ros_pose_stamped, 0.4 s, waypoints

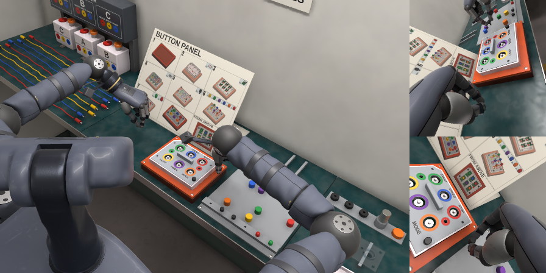R 569 15 936, 0 -1 -100, 93 38 -1, 1, tips 15 35 124, 16 57 126, 7 44 69, -10 41 61, -21 40 55. L 593 323 934, 4 -16 -99, -30 94 -17, 0, tips 15 -43 124, 17 -54 126, 6 -43 69, -10 -41 61, -21 -40 55. Camera -136 -293 1724, 67 34 -66, 51 -86 6
right_pose: {position: {x: 0.5693, y: 0.0155, z: 0.9364}, orientation: {x: 0.557, y: 0.830, z: -0.005, w: 0.001}}
right_gripper: {position: 0.0007}
right_thumb: {thumb_x: 0.0151, thumb_y: 0.0345, thumb_z: 0.1241}
right_index: {index_x: 0.0164, index_y: 0.0568, index_z: 0.1258}
right_middle: {middle_x: 0.0066, middle_y: 0.0436, middle_z: 0.0686}
right_ring: {ring_x: -0.0099, ring_y: 0.0407, ring_z: 0.0608}
right_little: {little_x: -0.0211, little_y: 0.0401, little_z: 0.0548}
left_pose: {position: {x: 0.5932, y: 0.3230, z: 0.9339}, orientation: {x: -0.153, y: 0.985, z: -0.084, w: 0.009}}
left_gripper: {position: 0.0000}
left_thumb: {thumb_x: 0.0147, thumb_y: -0.0426, thumb_z: 0.1235}
left_index: {index_x: 0.0169, index_y: -0.0539, index_z: 0.1257}
left_middle: {middle_x: 0.0059, middle_y: -0.0435, middle_z: 0.0685}
left_ring: {ring_x: -0.0096, ring_y: -0.0411, ring_z: 0.0610}
left_little: {little_x: -0.0213, little_y: -0.0403, little_z: 0.0551}

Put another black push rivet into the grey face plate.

right_pose: {position: {x: 0.5949, y: 0.0526, z: 0.9295}, orientation: {x: 0.430, y: 0.903, z: 0.000, w: 0.002}}
right_gripper: {position: 0.0001}
right_thumb: {thumb_x: 0.0157, thumb_y: 0.0376, thumb_z: 0.1237}
right_index: {index_x: 0.0169, index_y: 0.0526, index_z: 0.1246}
right_middle: {middle_x: 0.0065, middle_y: 0.0440, middle_z: 0.0698}
right_ring: {ring_x: -0.0100, ring_y: 0.0408, ring_z: 0.0607}
right_little: {little_x: -0.0207, little_y: 0.0396, little_z: 0.0560}
left_pose: {position: {x: 0.5947, y: 0.3298, z: 0.9315}, orientation: {x: -0.151, y: 0.985, z: -0.082, w: 0.011}}
left_thumb: {thumb_x: 0.0149, thumb_y: -0.0463, thumb_z: 0.1222}
left_index: {index_x: 0.0176, index_y: -0.0481, index_z: 0.1245}
left_middle: {middle_x: 0.0059, middle_y: -0.0435, middle_z: 0.0690}
left_ring: {ring_x: -0.0098, ring_y: -0.0411, ring_z: 0.0613}
left_little: {little_x: -0.0210, little_y: -0.0402, little_z: 0.0551}
